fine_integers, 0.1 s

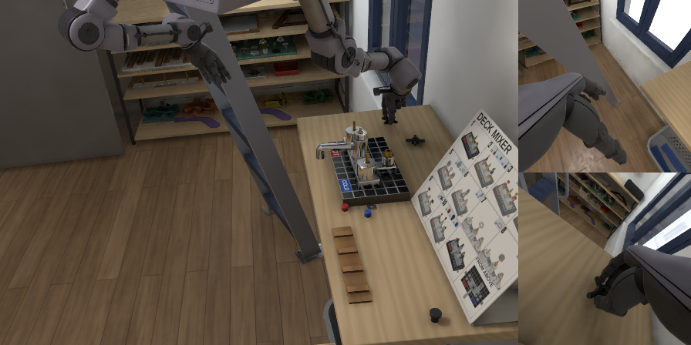R 534 -127 41, 0 0 -100, 66 75 0, 24, tips 15 29 124, 22 67 125, 5 67 125, -11 40 61, -27 38 56. L 158 250 219, 9 -53 -84, -70 -63 33, 96, tips 15 12 123, 26 -105 124, 5 -106 125, -16 -106 122, -40 -102 103. Base. Camera -726 -999 867, 52 65 -56, 74 -67 -10
53423,-12705,4058,11095,29349,-12,2363,1492,2865,12361,2230,6726,12472,500,6729,12472,-1142,4014,6073,-2711,3761,5578,15823,25012,21880,24385,-9710,3997,9600,1503,1198,12309,2592,-10544,12443,500,-10621,12529,-1612,-10633,12168,-3973,-10204,10317,0,0,0

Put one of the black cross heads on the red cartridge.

49674,-13156,6972,9038,30044,-17,906,1678,4658,11783,2131,5735,12272,500,5830,12145,-1141,4065,5845,-2709,3761,5489,15824,25002,21882,24388,-9709,4005,9600,1503,1198,12309,2592,-10542,12444,500,-10619,12530,-1611,-10633,12168,-3972,-10202,10318,-8,7,-1
